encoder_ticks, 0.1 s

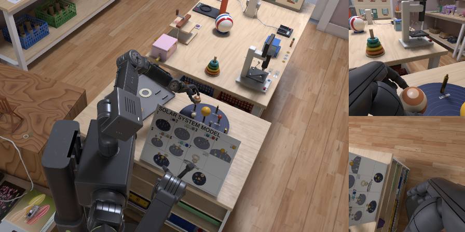R joints -14 119 60 133 -32 67 -62, 271 -84 458, -30 83 -47, 54 -26 -80, 81, tips 13 -10 103, 18 89 104, 3 90 105, -11 90 102, -24 88 86. L joints 31 102 -77 86 125 6 38, 404 656 107, 58 -28 -76, -44 -90 0, 26, tips 13 -11 105, 13 -62 105, 6 -38 53, -9 -36 47, -18 -35 43. Torso joints 714. Base. Camera 207 -700 1444, 5 67 -74, 99 4 10
1888,3403,2732,3564,1687,2812,1343,81,13,-10,103,18,89,104,3,90,105,-11,90,102,-24,88,86,2401,3209,1176,3030,3475,2114,2484,26,13,-11,105,13,-62,105,6,-38,53,-9,-36,47,-18,-35,43,714,0,0,2048

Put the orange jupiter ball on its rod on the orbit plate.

1888,3403,2732,3564,1687,2812,1343,81,13,-10,103,18,89,104,3,90,105,-11,90,102,-24,88,86,2397,3209,1171,3035,3475,2124,2485,11,14,-28,102,15,-46,101,6,-38,53,-9,-35,47,-18,-35,43,714,0,0,2048
